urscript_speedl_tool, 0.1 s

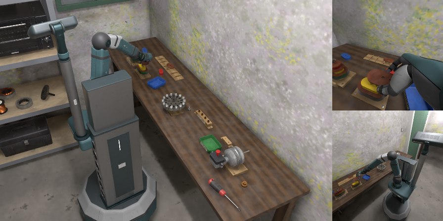R -149 1106 1933, -23 82 53, 91 -1 41, 30, tips 15 15 124, 15 75 125, 6 45 63. Base. Camera 2035, 0 63 78, 100 0 0

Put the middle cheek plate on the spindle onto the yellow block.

speedl(in_tool([0.090, -0.005, 0.066, 0.11, 0.06, 0.00]), a=5)
rq_move(216)
set_thumb([0.000, 0.000, 0.000])
set_index([0.000, 0.000, 0.000])
set_middle([0.000, 0.000, 0.000])
set_base([0.000, 0.000, 0.00])
